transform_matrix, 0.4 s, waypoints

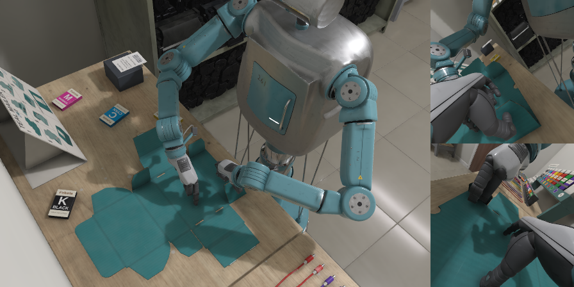R 482 37 13, 1 1 -100, 19 98 1, 70, tips 15 -12 122, 15 102 124, 6 43 74. L 373 106 41, -6 -7 -100, -8 100 -6, 26, tips 16 -19 107, 16 -76 108, 6 -44 75. Base. Camera 919 648 1169, -42 -48 -77, -79 61 5
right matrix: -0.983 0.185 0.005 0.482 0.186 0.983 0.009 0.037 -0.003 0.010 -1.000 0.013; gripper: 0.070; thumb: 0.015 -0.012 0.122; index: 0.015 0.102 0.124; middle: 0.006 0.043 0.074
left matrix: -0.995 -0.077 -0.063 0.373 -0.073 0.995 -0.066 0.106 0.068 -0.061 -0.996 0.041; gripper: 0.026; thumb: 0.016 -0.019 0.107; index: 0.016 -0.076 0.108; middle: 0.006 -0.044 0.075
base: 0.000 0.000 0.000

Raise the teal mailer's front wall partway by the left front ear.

right matrix: -0.982 0.188 -0.004 0.480 0.188 0.982 -0.001 0.033 0.004 -0.002 -1.000 0.000; gripper: 0.055; thumb: 0.017 -0.008 0.123; index: 0.016 0.088 0.127
left matrix: -0.996 -0.069 -0.056 0.368 -0.070 0.997 0.028 0.121 0.054 0.032 -0.998 0.041; gripper: 0.018; thumb: 0.017 -0.024 0.107; index: 0.017 -0.069 0.108
